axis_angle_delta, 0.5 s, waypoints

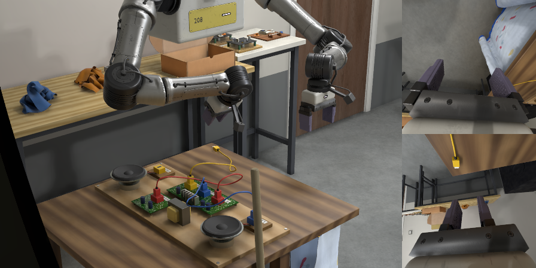R 293 -190 119, -63 1 -78, -2 -100 0, 34. L 517 28 106, 0 0 -100, 0 -100 0, 94. Base. Camera 1651 -1389 807, -71 60 -38, 65 76 -2

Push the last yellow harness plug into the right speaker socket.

right position: -0.3 1.5 -5.7; rotation: 0.02 1.00 0.00 18.6
left position: 0.0 0.0 0.0
base: 0.0 0.0 0.0
